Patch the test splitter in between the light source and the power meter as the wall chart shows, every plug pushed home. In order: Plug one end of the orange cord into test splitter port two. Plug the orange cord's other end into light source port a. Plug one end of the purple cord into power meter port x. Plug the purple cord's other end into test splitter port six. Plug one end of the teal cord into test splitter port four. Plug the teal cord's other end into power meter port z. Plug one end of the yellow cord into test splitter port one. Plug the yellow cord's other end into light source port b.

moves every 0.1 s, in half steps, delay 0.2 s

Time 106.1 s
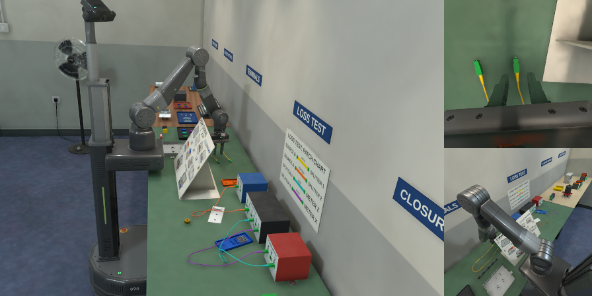C523 R508718739500600500405500468030e472574737

R499542501501502499500
R497528500
R499516499
R499506499
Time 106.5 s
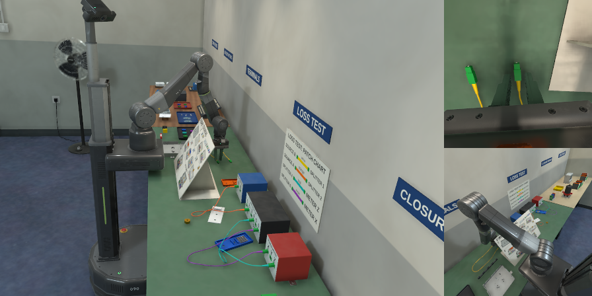C523 R508728740500600500405500468022e477582741

R499502499
R499500499
hold
R499498499500500500478
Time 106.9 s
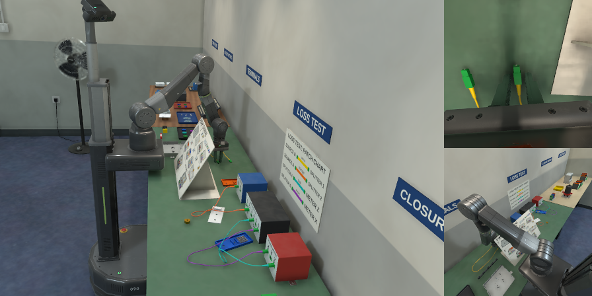C523 R508731740500600500405500468022e479584742

hold
hold
hold
hold
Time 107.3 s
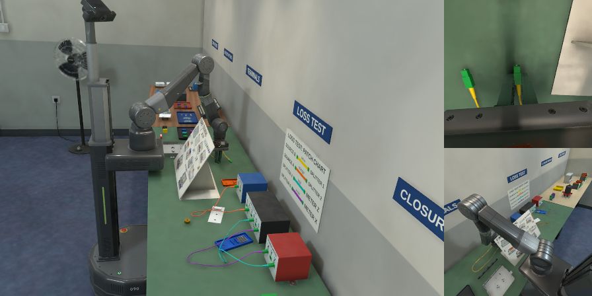C523 R508731740500600500405500468010e479584742

hold
R499472499
R501444499
R506416494500496500500
R510400490500494500500
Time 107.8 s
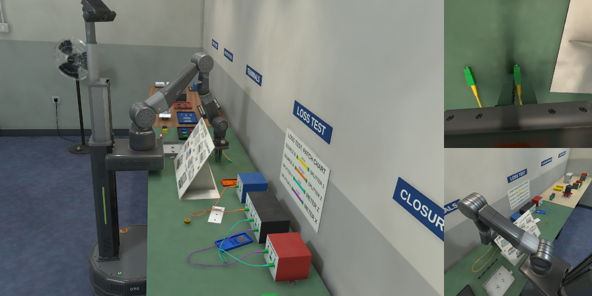C523 R508727740500600500405500468010e478582741

R517390486500494500500
R521392481500492500500
R527394479500492500500
R529396476500494500500
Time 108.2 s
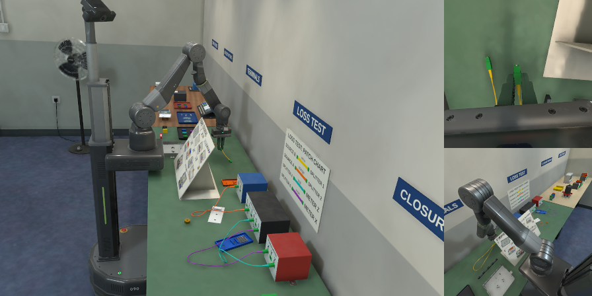C523 R511705738500600500407500464010e467568733

R531400466499494501500
R532404456499492501500
R533414440500486500500
R530426426500478500500
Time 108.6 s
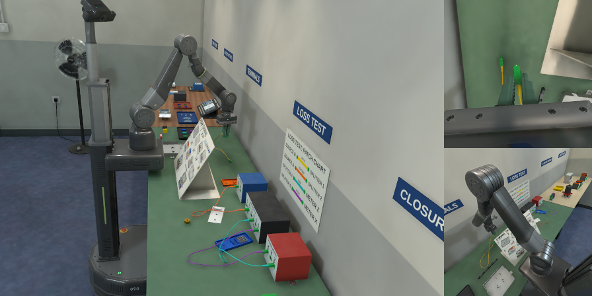C523 R518683731500600500409500459010e457558723

R529440413500470500500
R527452404499466499500
R524464398499462499500
R523472397499462499500
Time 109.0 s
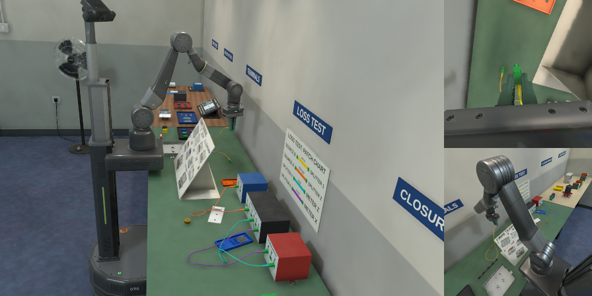C523 R525668714500600501418500443010e452553713

R523478394500462500500
R522480392500462500500
R519484392497462500500
R516488392497462500500
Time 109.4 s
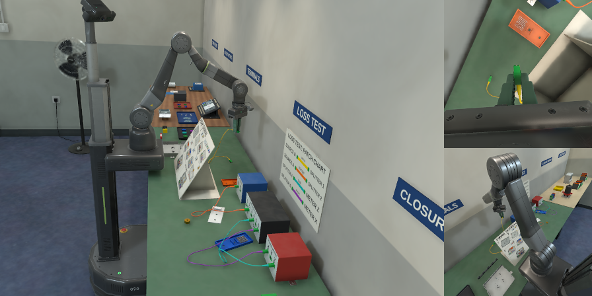C523 R530663692500600501437501422010e453553703

R516496392500462500500
R514502391500462500500
R509510391499466499500
R505516392499470499500
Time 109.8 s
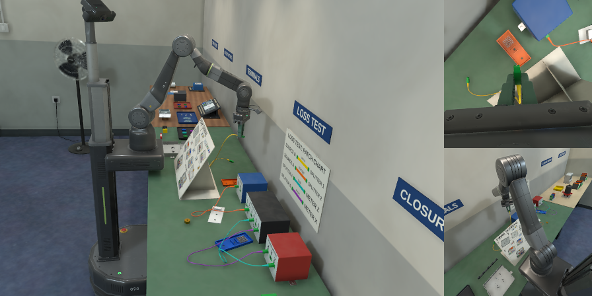C523 R534661668499600501461501408010e457555694

R503524394499472499500
R500532397499472499500
R496538398499472501500
R495540400499472501500
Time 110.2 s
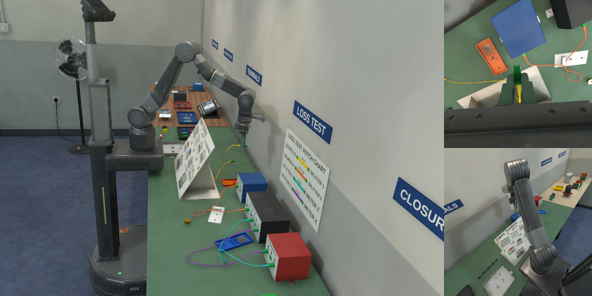C523 R536666644500600501483501401010e463560683

R495546402499472499500
R493550404499472499500
R489556408499474499500
R488564415499476499500
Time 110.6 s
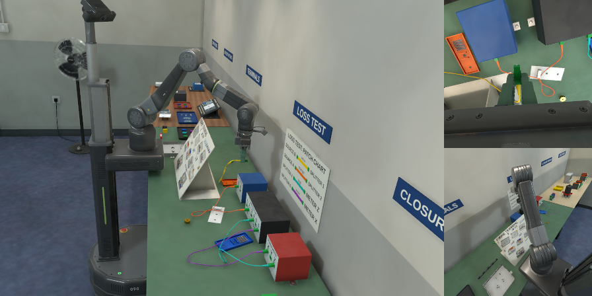C523 R535675622499600500505501400010e470568670

R485576427500486500500
R482586441
R481596459
R483598472
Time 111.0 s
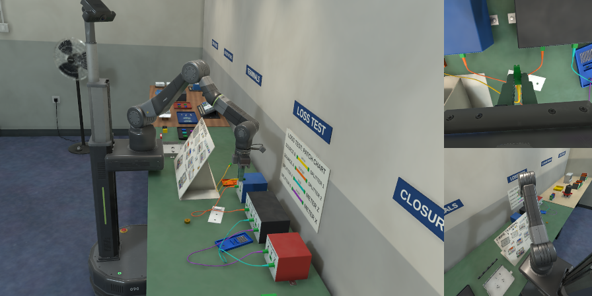C523 R532691604499600501518501402010e475579658

R493594482
R506582491499500499500
R517558500
R520534503
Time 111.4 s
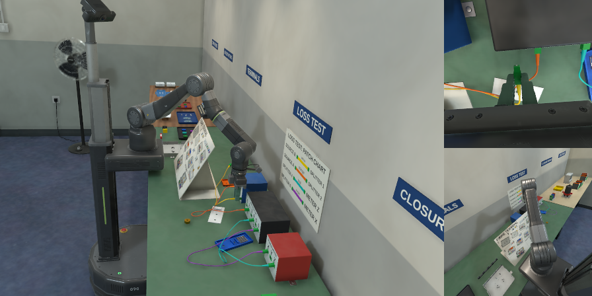C523 R530712598499600501518501402010e481591649

R513512504
R503502503
hold
hold
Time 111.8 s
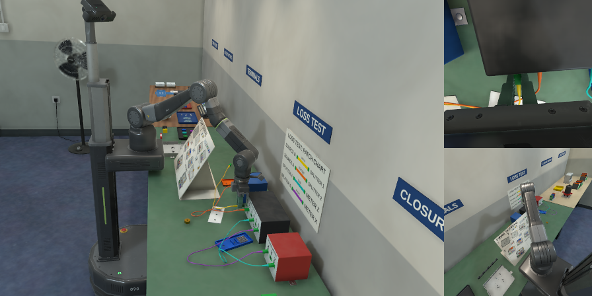C523 R534719598500600500518500402010e485599648

hold
hold
R497496503
R497496506
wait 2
R497498500
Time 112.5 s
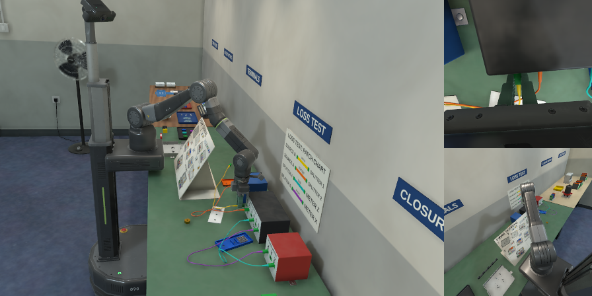C523 R534719599500600500518500402010e485599648

R500498500
R507498501
R511500503
R511500503
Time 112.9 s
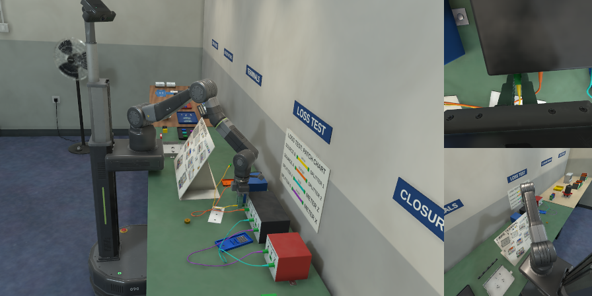C523 R534719599500600500518500402010e485599648

R510498504
R510496504
R511498503
R517498505
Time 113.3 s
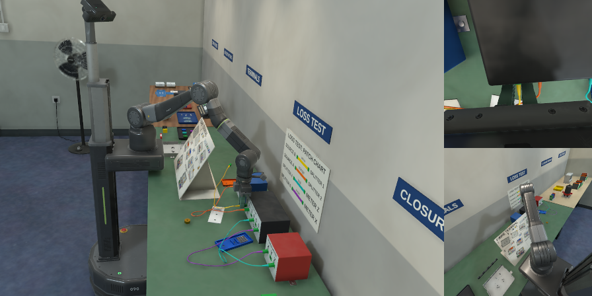C523 R537719599500600500518500402010e486600649

R527498507
R538498507499500493500
R533500507500500492500
R533500507500500489500
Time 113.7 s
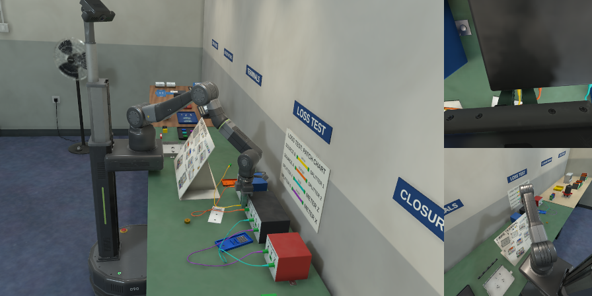C523 R539719600498600500518501402010e488602649

R530500504
R516498501499500496500
R501498499499500499500
R496500499
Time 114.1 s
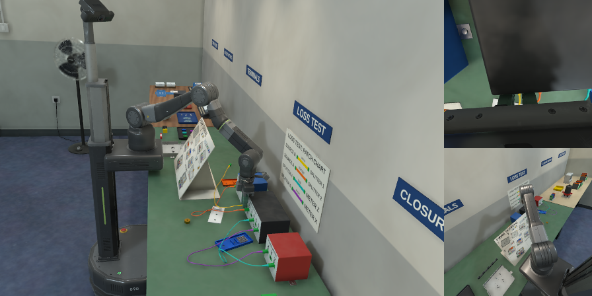C523 R539719600499600501518501402010e488603649

R496500501
R496500501499500499500
hold
hold
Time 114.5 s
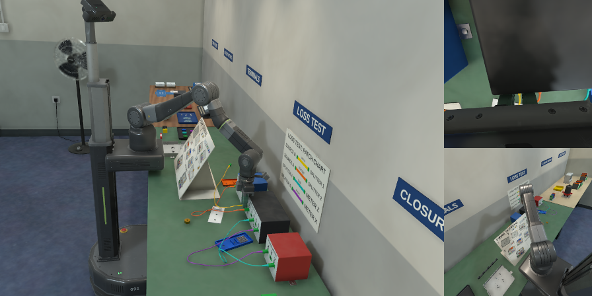C523 R539719600500600500518500402010e487601649

R496498501500500500513
hold
hold
hold
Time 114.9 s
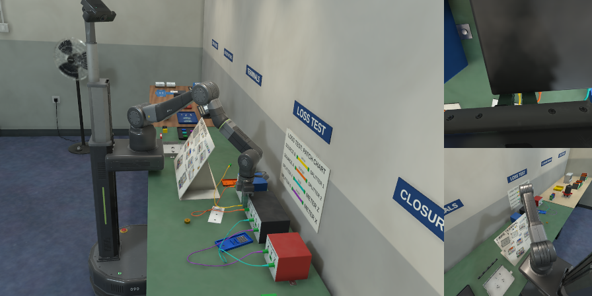C523 R539719600500600500518500402010e487601649

R499498501
hold
hold
hold
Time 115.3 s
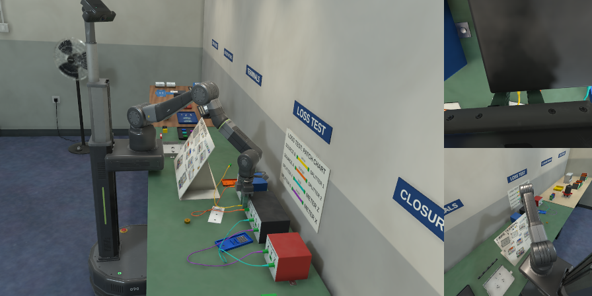C523 R539719599500600500518500402023e487601649

R487476502
R477452506500498500507
R475432523500488500500
R479430541500478500500
R488438552500470500500
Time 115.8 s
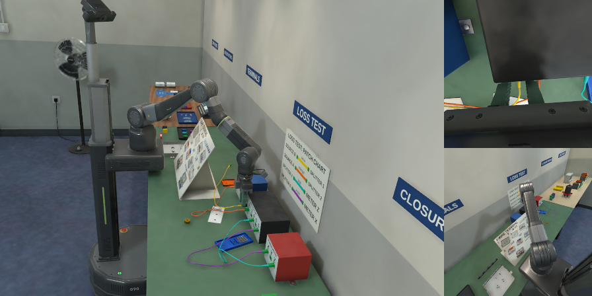C523 R537714600500600500519500402023e485597650

R493452552500464500500
R496462555500462500500
R499466558500464500500
R501468562500464500500
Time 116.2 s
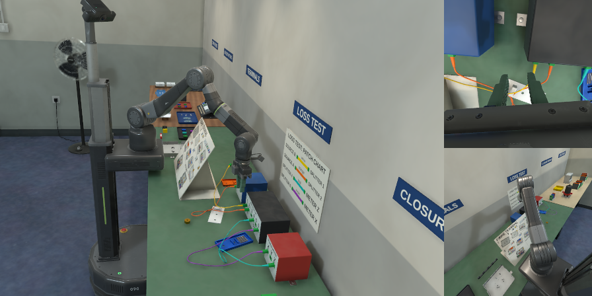C523 R534701610500600500539500408030e480584658

R501472565500464500500
R498478571501464501500
R497480581501464501500
R498484593500466500500
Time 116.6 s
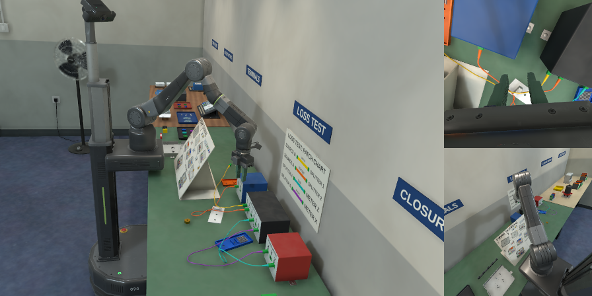C523 R535695623500600499563499422030e477577666

R498488605500466500500
R497494609500468500500
R495498608500468500500
R494502609500468500500
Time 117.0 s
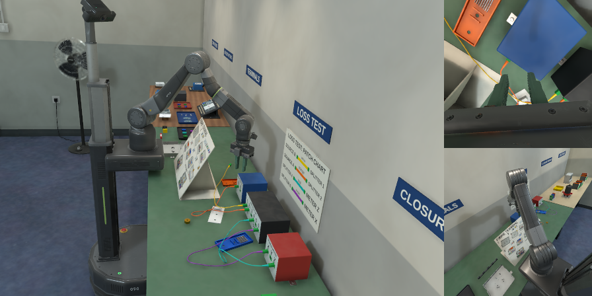C523 R535692642500600500581500441030e475571677

R494506609501468499500
R493510608503468500500
R490514608501472501500
R488518606500482500500
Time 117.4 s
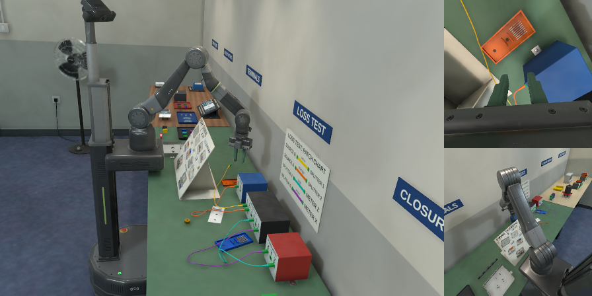C523 R534693666500600499593500463030e474567690

R487522605500490500500
R486526603500492500500
R486530603501494499500
R483534601501494499500
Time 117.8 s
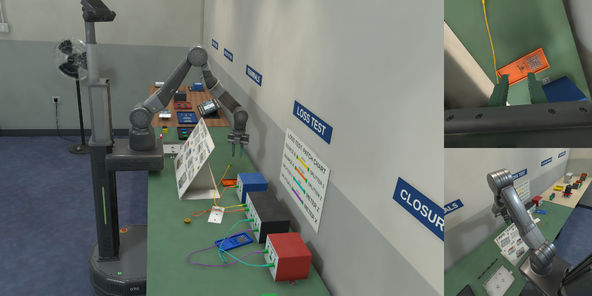C523 R532697689500600499597500477030e474567702

R483538598501494501500
R484544596501494501500
R485550592501494499500
R487552579501494499500
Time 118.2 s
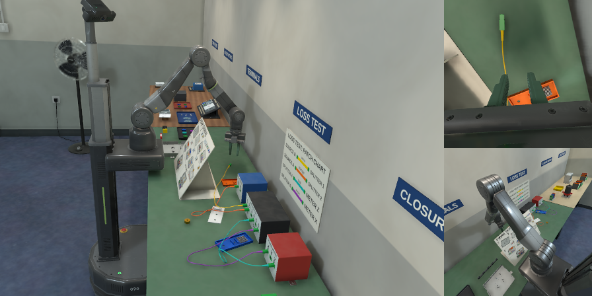C523 R529704711500600499598500482030e476570715

R488552564500494500500
R492544543
R495532526
R497514511
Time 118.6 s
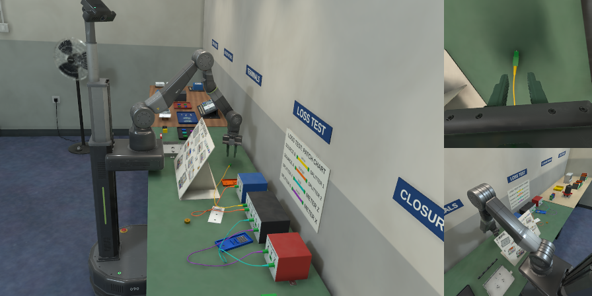C523 R527716728500600499599500487030e479578728

R497504503
hold
hold
hold
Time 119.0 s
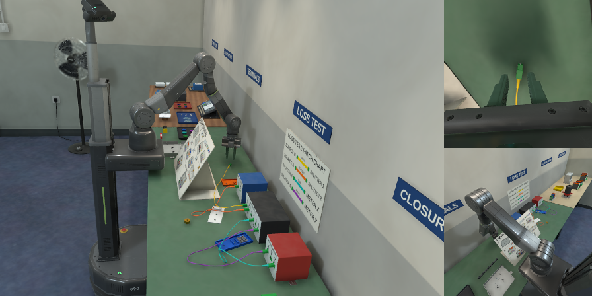C523 R526720732500600499599500487030e481581731

hold
R499498496
hold
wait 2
R499510493500508500492
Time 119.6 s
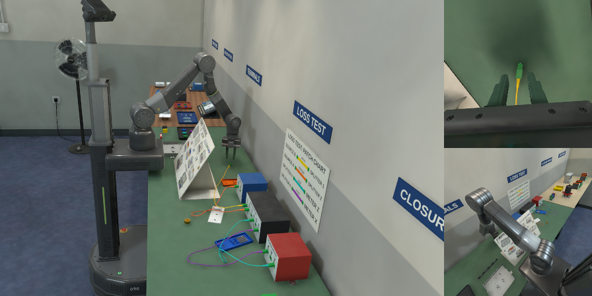C523 R526720732500600499599500487030e481581731

R498522487500516500500
R498532484501524499500
R498536487501526499500
R499530493500518500500
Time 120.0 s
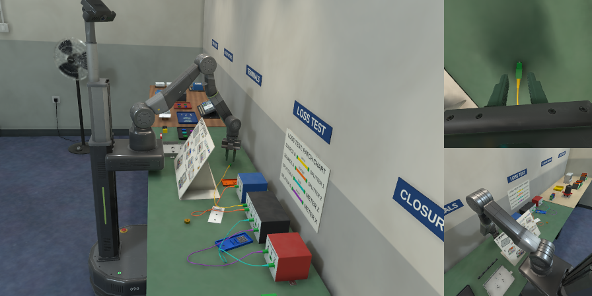C523 R526724730500600500598500479030e483582731

R499524499
R497514500
R497508500
R499502499
